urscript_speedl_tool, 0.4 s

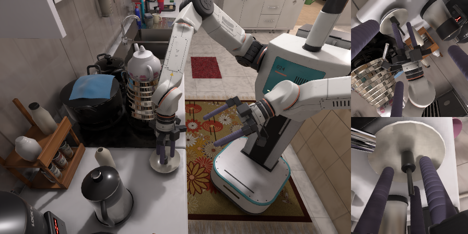R -45 602 401, -7 95 -30, 94 16 29, 48. L 132 474 400, -83 53 -15, -11 -42 -90, 116. Camera 647, 0 70 72, 100 0 0

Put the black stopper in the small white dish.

speedl(in_tool([-0.030, -0.015, -0.167, -0.29, 0.51, 0.00]), a=5) # right
rq_move(65) # right
speedl(in_tool([0.000, 0.000, -0.001, 0.00, 0.00, 0.00]), a=5) # left
rq_move(0) # left
